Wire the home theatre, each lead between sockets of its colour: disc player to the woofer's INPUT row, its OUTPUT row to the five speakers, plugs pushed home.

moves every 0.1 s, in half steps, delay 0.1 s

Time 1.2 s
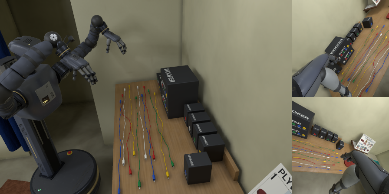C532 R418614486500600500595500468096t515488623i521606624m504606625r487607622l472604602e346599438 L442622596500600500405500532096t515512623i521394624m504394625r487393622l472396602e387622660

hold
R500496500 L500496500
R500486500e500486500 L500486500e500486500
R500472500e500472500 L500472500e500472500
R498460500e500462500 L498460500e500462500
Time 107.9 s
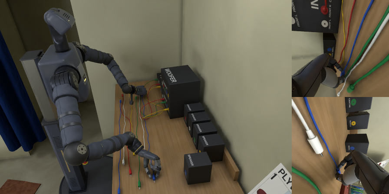C532 R494725430508571430600497507006t514531624i515562625m506544574r490540566l478539560e420655405 L477725622496571570401503490005t513467624i515438626m506457574r490460566l479461559e416654647

R500504500t502502500i500499500 Lt503499501i501504500
Rt501504500i500496500 Lt502497501i501506500
Li501507500
Rt502505500i501495500 L500506502t502495500i501508499
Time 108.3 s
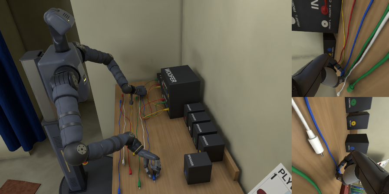C532 R494725430508571430600497508004t514533624i515561626m506544574r490540566l478539560e420655405 L477725622496571570401503491003t513466625i516440626m506457574r490460566l479461559e416654647

Rt502505500i501494500 Lt502495499
Rt501500500i501493500 Lt503489497i502512496m500500498r500499498l500500499
Rt501504499i501494498l501500499 Lt504483495i503517494m500500497r500500497l500500497
Rt502510496i502489495m500500497r500500497l501500497 Lt504482494i503518493m500500497r500500497
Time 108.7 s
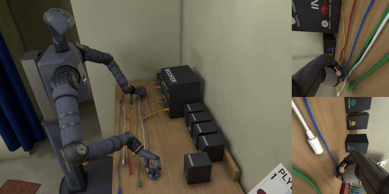C532 R494725430508571430600496508002t514534625i515559627m506544574r490540566l478539560e420655406 L477725622496571570401503490001t513465625i516443626m506456573r490460565l479461559e416654647

Rt503516494i503485493 Lm500500497r500500497
R498496502500498502500t502514495m500500497r500500497l501500497 L498500502m500500497r500500497l501499498
R497484508500496502500m500500497r500500497l501500497 L498490502502504502500m500500497r500500497l501499498
R496470524498488502500t501511497i502487496m500500497r500500497e505480491 L500482502502512502500t504485495i503516494m500500497r500500497l500499498
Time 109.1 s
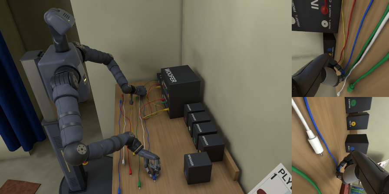C532 R494725430508570430600497509000t514536624i516559625m506544571r490540563l479539556e420655405 L477725622496571571400503491000t513465625i516443626m506456569r490460562l479460555e416654647

R495462542498478502500t501507498i501491497m500500497r500500497l500500498 L498478502502522502500t503489497i502512496m500500497r500500497l500500498
R495462560497472504500t501505499i501493498m500500497r500500497l500500498 L498478502504528503500t502491498i501510497m500500497r500499497l500500498
R492466576495468503500t501506498m500500497r500501498l500501498 L498478500503532505500i501510497l500499498e484466526
R494468590495466503500m500500497 L498480500503532505500m500499499r500498499l500499499e482464527
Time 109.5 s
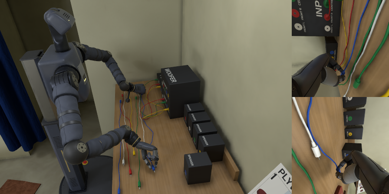C532 R493717440519569430597499525001t514535624i516558625m506544567r490540559l479539554e421652404 L477720623506569572400501508001t514466625i516443626m506456566r490460558l479459553e413649651

R495472598495466503500r499502499 L499480504503532505500t502490497
R494476600497466504500 L499480504503532505500
R494478602497464504500 L501480504501532504500
R494480602495464503500 L501480504501534504500
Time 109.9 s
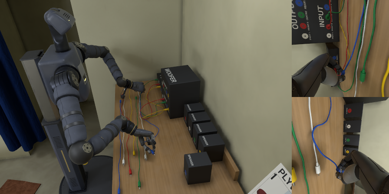C532 R493711462534568435587503549001t514535624i516558626m506544565r490541558l479540553e424656408 L478716623521568570405497532002t514466625i516443626m506455565r490458558l478459552e409642656

R494482602495466503500e531530537 L503480507504534503500
R496484603497466504500e534528540 L503482507504532503500
R496486603497466504500e534528544 L507482507503532505500
R496488603495466503500e535528548 L509484507503532505500
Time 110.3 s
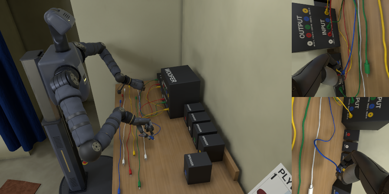C532 R492707484549567444571507570001t514535624i516558626m506544565r490542558l479540553e430663416 L479712624536567565416493554002t514466625i516443626m506455565r490458558l478459552e402635661

R496488603495464503500 L511486510501532504500
R498488603497464504500 L511488510501532504500
R500488603497466504500 L513488510503532505500
R500490601495466503500t502509498i501492498l500501500 L515492510503534505500
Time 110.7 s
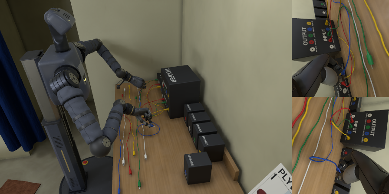C532 R492704507560567456551511586001t514535624i516558626m506544565r490542558l479540553e438669427 L482709625549567556432489572002t514466625i516443626m506455565r490458558l478459552e396628664

R502492602497466504500t502508498i501493498 L517496511503534505500
R502494602497466504500t502509497i501492497r500501499e545500560 L517498509503532505500l500500501
R504492602497464504500t502510497i501490496m500501499l500500499 L519496507503532505500
R507492600495464503500t502512496i501488496m500501498r500501498 L519498507503532505500
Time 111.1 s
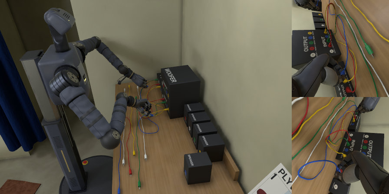C532 R493703530568567470527515595001t515536624i516558626m506544565r490542558l478541552e447671441 L486708627559567545452485586002t514466625i516443626m506455565r490458558l478459553e394624665

R509494601497466504500t502513496i502487496 L519500507501532504500
R513496595497466504500t502514495i502486495l500501499 L519502507501534504500
R517498586497464506500 L519502507504532503500
R522500564497468504500 L519502505504530503500
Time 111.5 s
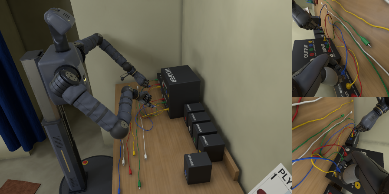C532 R495702552572568486501519598001t515536624i516558625m506545563r490543556l478542551e456669455 L490708628566568530475482595002t514466625i516443626m506455565r490458558l478459553e399618664

R526502541497474504500 L520504503503526505500
R519502519500484502500 L514502502501516504500
L504500501
Rt502513496i502488496
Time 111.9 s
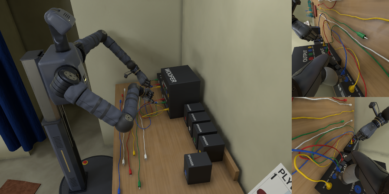C532 R500702560572569497485520597001t515536624i516558625m506545563r490543556l478542551e462664460 L494708629569569521490480598002t514466625i516443626m506455565r490458558l478459553e408612662

Rt501508498i501492498m500500499
Rt501506498i501494498m500499500
Rm500500501r500500501l501499501
Rm500500502
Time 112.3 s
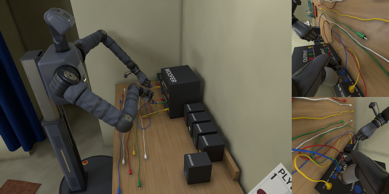C532 R500702560572569497485520597001t515535624i516558626m507545563r490543556l478542551e462664460 L494708629569569521490480598002t514466625i516443626m506455565r490458558l478459553e408612662

R500502500
hold
hold
Lt500490498
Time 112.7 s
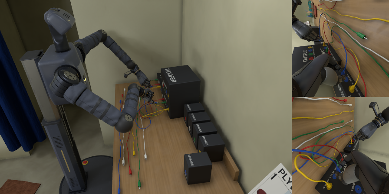C532 R500702560572569497485520597001t515535624i516558626m507545565r490543557l478541552e461664460 L494708629569570521490480598002t514466625i516443626m506455565r490458558l478459553e408612662

hold
R506506499 L506506501
R518520501500498500500 L518520501
R530534505 L528534500
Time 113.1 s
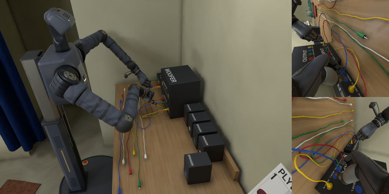C532 R501703560572569497485520597001t515535624i516558626m507545565r490543557l478541552e461664460 L494709629569570521490480598002t513465625i516443626m506455565r490458558l478459553e409612662

R536538506500498502500 L536538502500502500500
R536532506500498502500 L536532504
R534520505 L532520503
R528510504 L528510502
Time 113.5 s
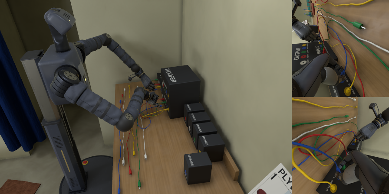C532 R508711561571570498484520597001t515535624i516558626m507545565r490543557l478541552e462664462 L502717629569570520491480598002t513465626i516443626m506455565r490458558l478459553e416619659

R522504501 L524502502
R516500500 L516500500
R514498502 L512500500
R512498502 L512500502
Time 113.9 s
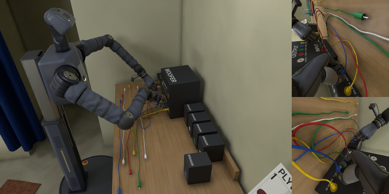C532 R513712562571570498483520597001t515535624i516558626m507545565r490543557l478541552e463663464 L507718630569570520491480598002t513465626i516443626m506455565r490458558l478459553e420620657

R510500502 L510500502
R506500501 L508500501
R504500501
Lt501489496i502511496
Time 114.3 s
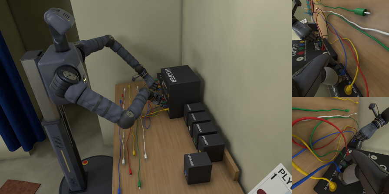C532 R514712562571570498483520597001t515535624i516558625m507545565r490543557l478541552e464662465 L508718630569570520491480598001t514465626i516443626m506455565r490458558l478459553e422620656

Lt501487496i502513496m500500499r499499499l500500499
Rt500508498i501492498r500500501l500500501 Lt501486495i502514495
Rt500510498i502491497r499500500l501500500 Lt502484495i503515495m500500498l500500498
Rt500511497i502489496m500500499r500500499l500500499 Lt502483494i503517493r500500499
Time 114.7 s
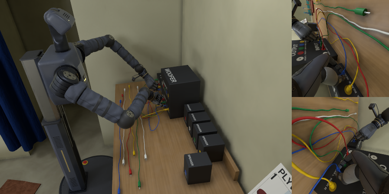C532 R514712562572570498483520597001t515535624i516558626m507545565r490543557l478541552e464662465 L508718630569570520491480598001t514465625i516443626m506455564r490457557l478459552e422620656

Ri502488496
Rt500513496i501487496 Lt501484495i502516494
Rt501514495i502486495m500500499 Lt501482494i503517494r500499499
Rt502524490i504476489 L502500498t503472489i505526488r500500501l501500501
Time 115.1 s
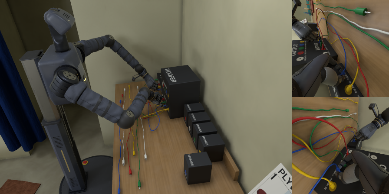C532 R514712562572570498484520597001t514536624i516558626m507545564r490543556l478541551e464662465 L508717630569569520491480598001t514465625i516444626m506455563r490457556l478459551e422620656

R504500501500502500500t504535482i507466481 L505500497500496500500t505462481i508537479
Rt504531485i506469483 Lt506461480i508537478r499500500
R504500501t504533483i506467481 L504500499i508537478r500499499
R506502501t505535482i507465480l500501500 L506500501t506462480l500500499
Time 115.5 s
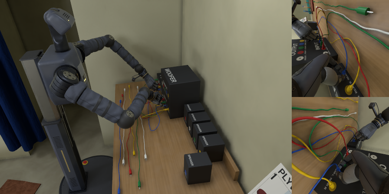C532 R514711562572570497484520597000t514537624i516558625m507545563r490543556l478541551e464663465 L508717630569569522489480597000t513463624i516445626m506455563r490457557l478459552e422620656

R510502500500498500500 L510500502
R514502498500496500500r500501499 L514502502500502500500
R521502497500494498500 L516502502500504500500
R525502498500492500500 L515502504502504500500
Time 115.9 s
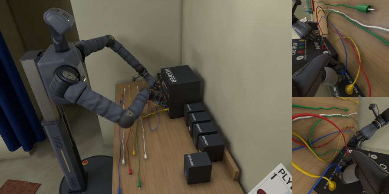C532 R516712562572570499482520596000t514537624i516557625m507545563r490543556l478542551e464662465 L510717630569570521490480598000t513463624i516445626m506455563r490457556l478459551e423620655

R531500497500490500500 L519500505502504500500
R531502495 L520502503
R529504496 L520504503
L517504505
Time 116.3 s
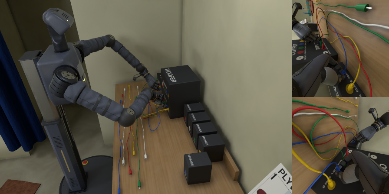C532 R517712562571570503477519595000t516537624i516558626m507545563r490543556l478542551e466659465 L510717630569570520492480598000t513463624i516445626m506455563r490457556l478459551e425620654

hold
hold
R517502497 L508502503
R507500497 L504502501
R502500498 L500500500
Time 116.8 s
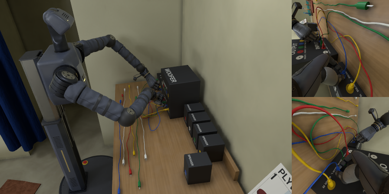C532 R517712563571570503477519595000t516537624i516558626m507545563r490543556l478542551e466659465 L511717630569570520492480598000t513463624i516445626m506455563r490457556l478459551e425620654

R498500498t504532484i507466481 Lt506465482i507535479
Rt502517494i503483493 L500500500t503482493i503518492
R498498498t501500500i501500500 Lt500501500i500499500
Rt501498500i500501500 Lt500502500i500499500
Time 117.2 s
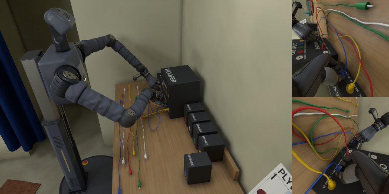C532 R517712562572570502478520595000t515537624i516558626m507545563r490543556l478542551e466660464 L511717630569570520492480598000t513463624i516445626m506455563r490457556l478459551e424620654

Rt500497500i499502500 Lt500503500i500498500
Rt500496499i499502499 Lt500503500i500497500
R500500500t500494500i499505499m500499503r500498502l501499502 L498500500t501507500i499492499m500501503r500502502l500501501
Ri499505499m500498504r500499504l500499503 L498500500t502506500i499492499m500502504r500501503l500501503
